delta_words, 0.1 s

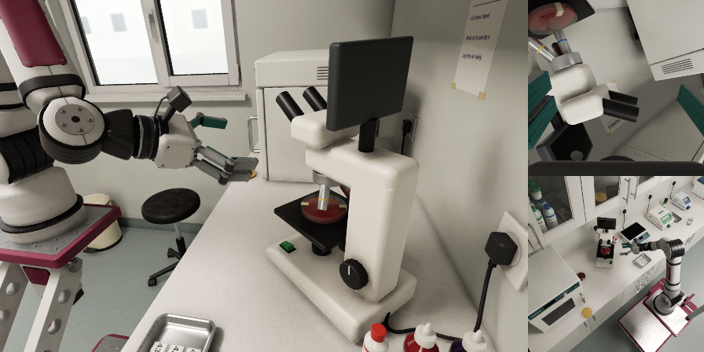R -57 177 481, 79 31 52, -40 -37 84, 120. Camera 1390, -3 45 89, 100 6 0

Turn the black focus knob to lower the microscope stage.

R right 17 down 34 near 32 tipaway 7 cw 4 tipleft 4 close 22
